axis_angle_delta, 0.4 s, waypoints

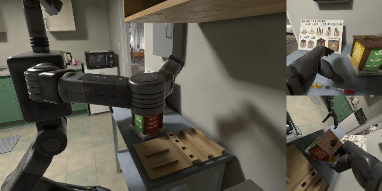R 486 -129 228, 17 3 -99, -23 97 -1, 11, tips 15 28 124, 15 62 125, 7 45 63, -10 42 56, -22 41 51. L 339 154 111, 46 -52 -71, -88 -39 -29, 96, tips 15 12 123, 21 -106 124, 4 -106 125, -13 -107 122, -28 -104 102. Base. Camera 94 -794 540, 38 86 -35, 91 -42 -2

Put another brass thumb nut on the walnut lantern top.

right position: -2.0 6.3 -1.0; rotation: 0.07 0.00 1.00 5.9; gripper: 0.0; thumb: 0.1 1.2 -0.3; index: 0.2 -1.1 -0.4; middle: 0.0 -0.1 0.1; ring: 0.0 0.0 0.0; little: 0.1 -0.1 0.1
left position: 0.0 0.1 0.0; rotation: -0.98 0.15 -0.13 0.1
base: 0.0 0.0 0.0
